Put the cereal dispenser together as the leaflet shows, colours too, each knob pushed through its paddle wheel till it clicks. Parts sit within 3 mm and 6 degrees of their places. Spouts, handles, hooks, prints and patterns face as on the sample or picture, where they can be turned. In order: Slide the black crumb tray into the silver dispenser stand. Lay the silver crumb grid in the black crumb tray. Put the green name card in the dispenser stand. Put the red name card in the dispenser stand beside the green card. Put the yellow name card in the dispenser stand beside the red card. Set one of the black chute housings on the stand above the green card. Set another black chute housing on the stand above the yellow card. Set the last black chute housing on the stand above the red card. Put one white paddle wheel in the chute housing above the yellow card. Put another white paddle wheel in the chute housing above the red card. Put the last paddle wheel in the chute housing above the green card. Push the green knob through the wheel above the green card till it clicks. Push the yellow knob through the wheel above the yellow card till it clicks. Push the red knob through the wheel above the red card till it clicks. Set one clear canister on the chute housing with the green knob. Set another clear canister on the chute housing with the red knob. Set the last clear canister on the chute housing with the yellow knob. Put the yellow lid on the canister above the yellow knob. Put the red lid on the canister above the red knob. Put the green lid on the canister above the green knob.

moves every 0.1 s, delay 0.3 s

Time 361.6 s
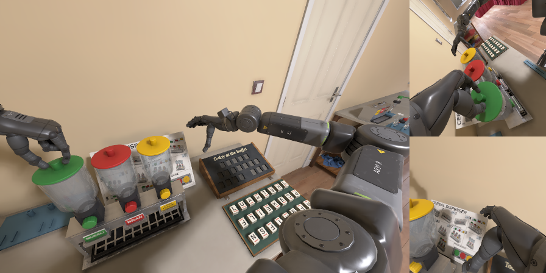C533 R489580375440580493451470582096t515478617i521616618m504616619r487617616l472612597e599551321 L404562320501600500411500454019t515478624i515433625m506455564r490459557l478459552e390542241 E459532

L519463476t500507500r500500502
L517469478t500501500r500500502l500501502
L512478484m500500501r500500502l500500502
L507486490r500500502
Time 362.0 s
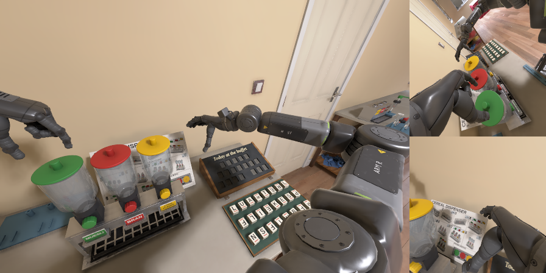C533 R489580375440580493451470582096t515478617i521616618m504616619r487617616l472612597e599551321 L408548315500600500411500454051t515499624i515409626m506456572r490460562l479461556e390534239 E459532

L503493495
hold
hold
hold
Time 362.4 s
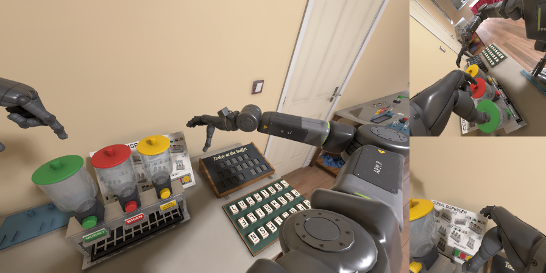C533 R489579375440580493451470582096t515478617i521616618m504616619r487617616l472612597e599551321 L414538309500600500411500454054t514501624i515406626m506456574r490460565l479461559e389530236 E459532

hold
hold
hold
R501498498
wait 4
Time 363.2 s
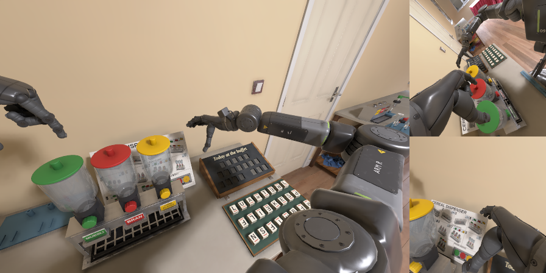C533 R490579375440580493451470582096t515478617i521616618m504616619r487617616l472612597e599551321 L414538309500600500411500454054t514501624i515406626m506456574r490460566l479461559e389530236 E459532

hold
hold
hold
hold
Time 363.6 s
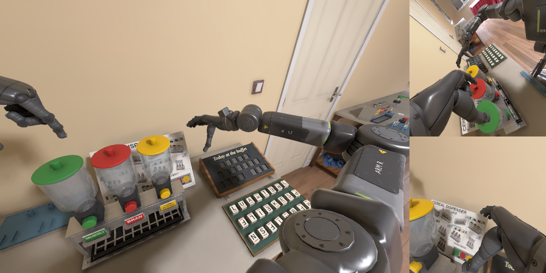C533 R490579375440580493451470582096t515478617i521616618m504616619r487617616l472612597e599551321 L414538309500600500411500454054t514501624i515406626m506456574r490460566l479461559e389530236 E459532

hold
hold
hold
hold
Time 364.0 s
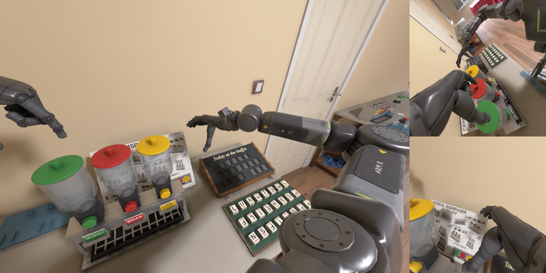C533 R490579375440580493451470582096t515478617i521616618m504616619r487617616l472612597e599551321 L414538309500600500411500454054t514501624i515406626m506456574r490460566l479461559e389530236 E459532

done
